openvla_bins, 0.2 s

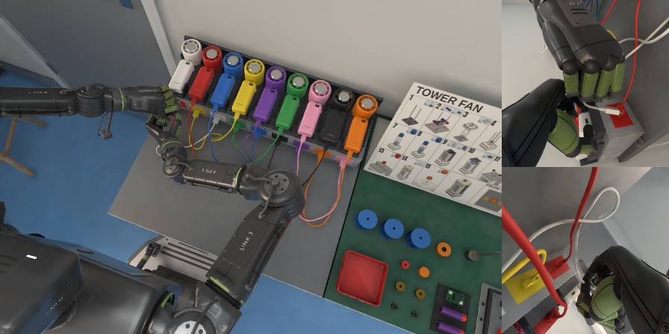R -235 -172 964, 19 -93 31, -88 -2 47, 0, tips 18 40 106, 19 50 108, 7 45 63, -10 43 56, -22 42 51. L -242 -209 962, 35 -48 81, -92 -34 20, 18, tips 17 -24 107, 17 -71 108, 6 -44 74, -10 -40 66, -22 -39 59. Base. Camera 951, 1 -32 -95

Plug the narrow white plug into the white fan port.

128 128 128 128 128 128 0 128 128 128 128 128 128 128 128 128 128 128 128 128 128 128 128 128 128 128 128 128 48 128 128 128 128 128 128 128 128 128 128 128 128 128 128 128 128 128 128
